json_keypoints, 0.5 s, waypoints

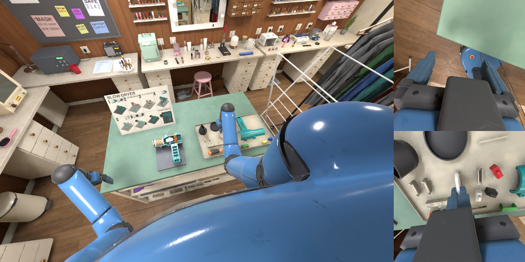R 492 -408 84, 0 0 -100, -18 -98 0, 5. L 441 371 121, 0 0 -100, 1 -100 0, 94. Base. Camera 95 -30 860, 50 -23 -83, -42 -91 0
{"right": {"points": [492.0, -407.8, 204.3, 493.9, -396.0, 84.3, 489.4, -420.4, 84.4]}, "left": {"points": [440.7, 371.0, 240.9, 441.7, 313.7, 121.0, 440.9, 427.7, 120.8]}, "base": [0.0, 0.0, 0.000]}

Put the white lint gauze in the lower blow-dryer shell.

{"right": {"points": [519.5, -315.4, 239.7, 520.7, -305.8, 119.7, 517.0, -325.5, 119.7]}, "left": {"points": [440.5, 371.2, 240.8, 441.5, 313.9, 121.0, 440.8, 427.9, 120.7]}, "base": [0.1, 0.1, 0.000]}
